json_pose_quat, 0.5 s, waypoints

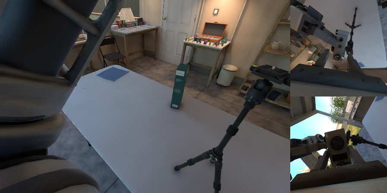R 426 -100 540, -32 95 2, 44 17 -88, 62. L 407 -78 600, 44 17 -88, -60 78 -15, 58. Base. Camera 108 53 623, 62 49 -61, 62 -79 0
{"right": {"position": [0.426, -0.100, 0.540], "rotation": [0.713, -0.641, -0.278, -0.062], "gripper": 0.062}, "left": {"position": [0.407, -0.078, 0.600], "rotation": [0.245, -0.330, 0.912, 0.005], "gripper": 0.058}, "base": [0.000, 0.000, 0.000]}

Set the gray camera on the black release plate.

{"right": {"rotation": [0.713, -0.641, -0.277, -0.063], "gripper": 0.054}, "left": {"position": [0.418, -0.074, 0.581], "rotation": [0.245, -0.334, 0.910, 0.006], "gripper": 0.028}}
